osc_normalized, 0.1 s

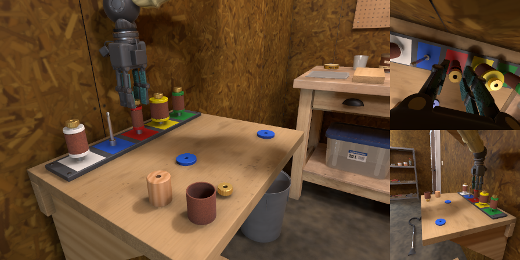R 927 -420 995, 1 -1 -100, -46 -89 0, 35. Base. Camera 631 208 1165, 19 -91 -37, -98 -19 -4

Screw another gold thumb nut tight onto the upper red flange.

[-0.002, 0.003, 0.002, -0.006, 0.000, 0.327, 0.37, 0.000, 0.000, 0.000]
